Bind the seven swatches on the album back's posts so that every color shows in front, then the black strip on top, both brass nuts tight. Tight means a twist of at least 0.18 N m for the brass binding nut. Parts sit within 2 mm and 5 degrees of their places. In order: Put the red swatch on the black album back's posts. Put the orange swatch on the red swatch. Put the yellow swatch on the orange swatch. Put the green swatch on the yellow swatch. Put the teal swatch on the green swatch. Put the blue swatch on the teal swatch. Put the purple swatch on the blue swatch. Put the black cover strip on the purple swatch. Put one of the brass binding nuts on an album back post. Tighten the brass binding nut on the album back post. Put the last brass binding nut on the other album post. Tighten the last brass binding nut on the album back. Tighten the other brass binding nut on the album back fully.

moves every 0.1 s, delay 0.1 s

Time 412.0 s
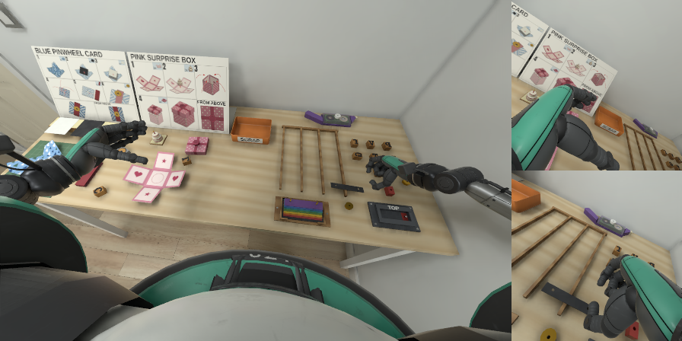C557 R594634327469595503508499600015t517525607i517568608m506543574r490540566l478539559e625556225 L432583326588533533533505406096t515512623i521394624m504394625r487393622l472396602e421592209

R499527502
R499518501
hold
R500500500
hold
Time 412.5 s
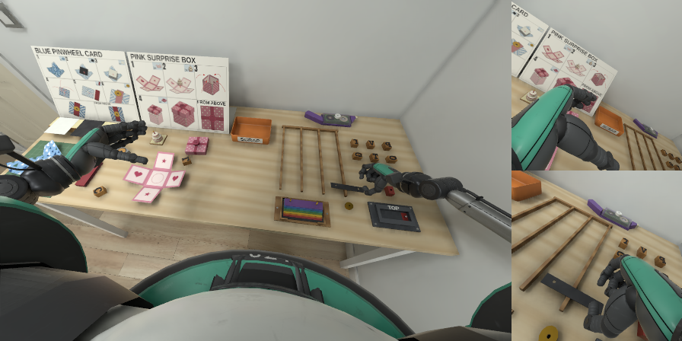C557 R594643328469595503507499600015t517525607i517568608m506543574r490540566l478539559e622564226 L432583326588533533533505406096t515512623i521394624m504394625r487393622l472396602e421592209

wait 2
R496505501
R491510501500501500500
R488514501
R487516501500502499500
R490516501
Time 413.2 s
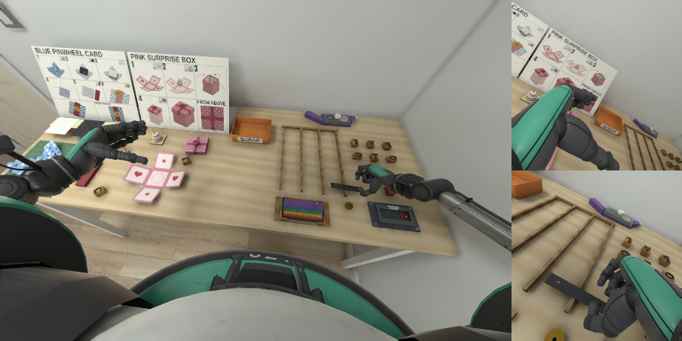C557 R591646328469595504507499600015t517525607i517568608m506543574r490540566l478539559e620567226 L432583326588533533533505406096t515512623i521394624m504394625r487393622l472396602e421592209

R493515501
R497512501
R498509500
R499505500
hold
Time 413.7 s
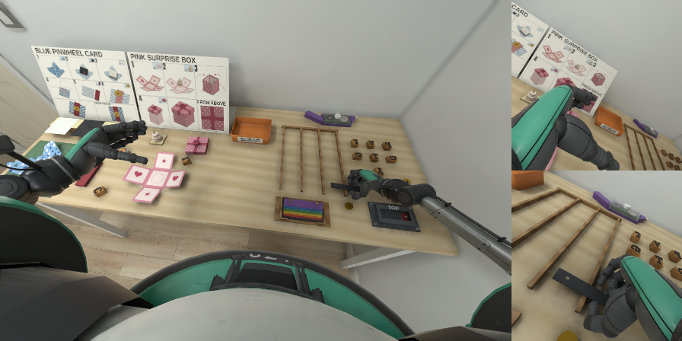C557 R587653328470595504509499600015t517525607i517568608m506543574r490540566l478539559e616573227 L432583326588533533533505406096t515512623i521394624m504394625r487393622l472396602e421592209

hold
hold
Rt500505500i500495500
hold
Ri500495500
Ri500496500
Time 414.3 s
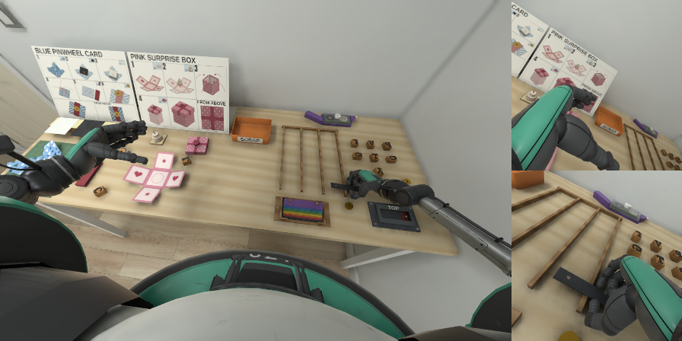C557 R587654329470595504509498600009t517529607i518564608m506543574r490540566l478539559e616573227 L432583326588533533533505406096t515512623i521394624m504394625r487393622l472396602e421592209

Rt500502500
Rt500498499i500498499
Rt501501498i501496498m500500498r500500499l501501499
Rm500500497r500500497l501501498
Rt501505498i501495498m500500497l501500497
R500500500t500505498i501494498m500500497r500500497l500500497
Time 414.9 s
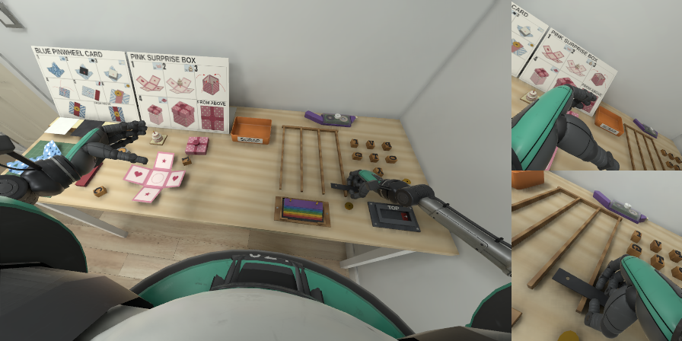C557 R587654328470595504509499600008t518529606i518562608m507544573r490540565l479539558e616573227 L432583326588533533533505406096t515512623i521394624m504394625r487393622l472396602e421592209

Rt500506497i501493497m500500497r500500497
Rm500500497r500500497l500500498
Rm500500497r500500497l501501498
R500496500
R500489500m500500497r500501497l500501498
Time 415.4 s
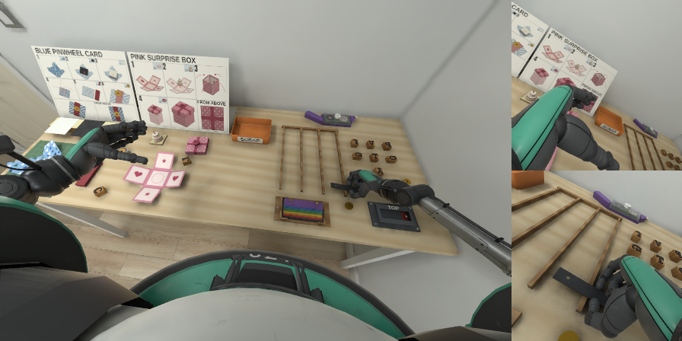C557 R587654329470595504509498600008t518530607i518562608m507544568r490540560l479540554e616573227 L432583326588533533533505406096t515512623i521394624m504394625r487393622l472396602e421592209

R500476500
R499462500i501492496m500500497l500501498
R490458496500500499500
R474466488499500497500m500501498r500501499l500501499
R460479480499501495500
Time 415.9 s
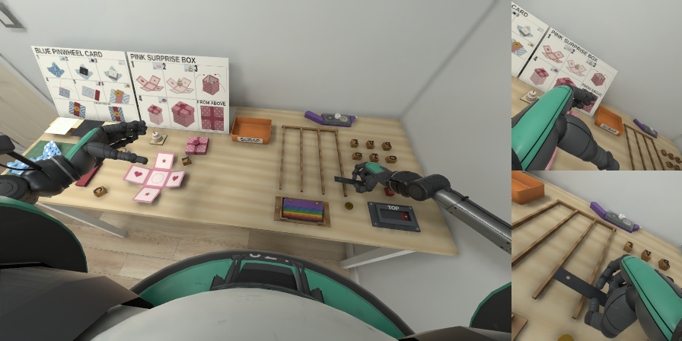C557 R586640328471595504509498600008t518530607i518562608m507544564r490541557l479541552e620567225 L432583326588533533533505406096t515512623i521394624m504394625r487393622l472396602e421592209

R452490477499502494500
R449499475499502493500t499506497r499501499
R449505476498501493500
R455510478498501494500
R464514483499501495500
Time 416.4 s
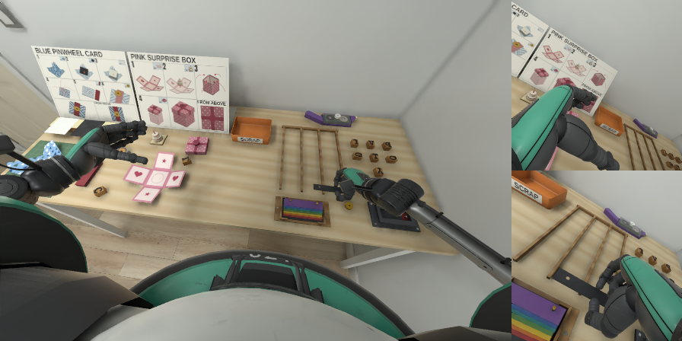C557 R563636316481598503512499599008t518530607i518562608m507545563r490542556l478542551e615575219 L432583326588533533533505406096t515512623i521394624m504394625r487393622l472396602e421592209

R477513489
R490508495
hold
hold
hold
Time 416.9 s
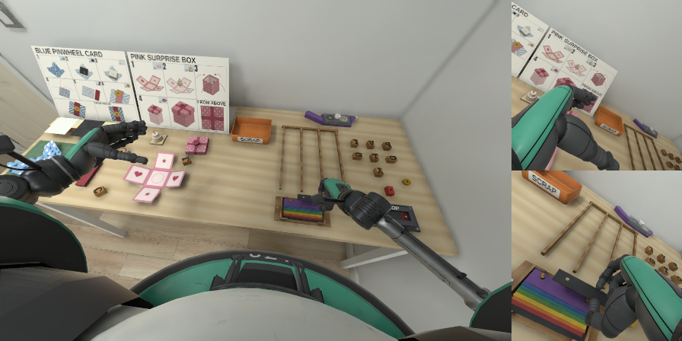C557 R553640312486599502513499599008t518530607i518562608m507545563r489542556l478542551e608582217 L432583326588533533533505406096t515512623i521394624m504394625r487393622l472396602e421592209

hold
R491502501
R481506501500500502500
R476508501500500503500
R478507501500499503500
